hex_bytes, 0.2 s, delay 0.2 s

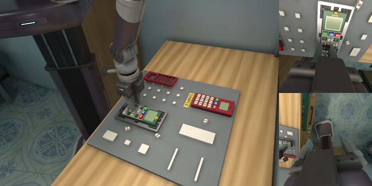R -501 286 378, 0 100 0, -100 0 1, 94. L -83 514 515, 0 100 0, -52 0 -86, 24. Base. Camera 572, -8 67 74, 99 12 0

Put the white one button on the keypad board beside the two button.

8068018028008008000008E797C7FF80A7FBC54BDF800800800
